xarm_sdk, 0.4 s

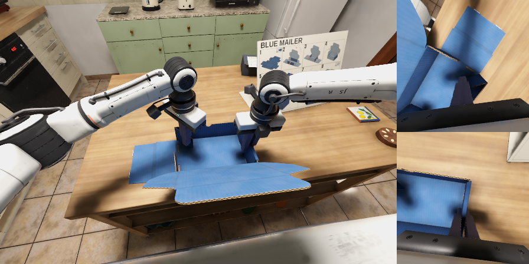R 417 -228 885, 1 0 -100, -3 -100 0, 9. L 465 -18 907, 0 0 -100, 77 63 0, 0. Base. Head -9 52. Camera 144 -11 1360, 61 -9 -78, -15 -99 0
right.set_servo_cartesian([417.4, -228.2, 885.4, 179.8, -0.3, -1.6])
right.set_gripper_position(58)
left.set_servo_cartesian([465.4, -17.8, 907.4, 179.8, -0.2, 129.4])
left.set_gripper_position(0)
base.move(0.0, 0.0, 0.0)
head.move(-8.7, 51.5)

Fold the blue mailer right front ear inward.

right.set_servo_cartesian([416.7, -227.9, 883.5, 179.8, -0.1, -1.2])
right.set_gripper_position(0)
left.set_servo_cartesian([484.2, -31.7, 907.8, 179.5, -0.1, 121.7])
left.set_gripper_position(3)
base.move(0.0, 0.1, 0.0)
